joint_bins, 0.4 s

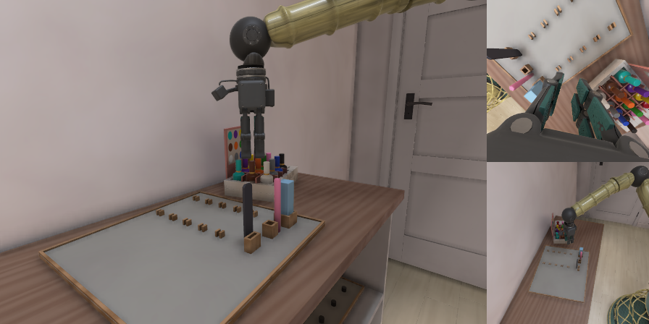R joints 151 53 25 107 -62 -73 4, 679 -428 160, 0 -1 -100, 43 -90 1, 26. Torso joints 479. Camera 433 110 256, 44 -87 -21, -90 -44 -3

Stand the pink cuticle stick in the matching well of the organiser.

138 129 137 164 126 130 112 60 128
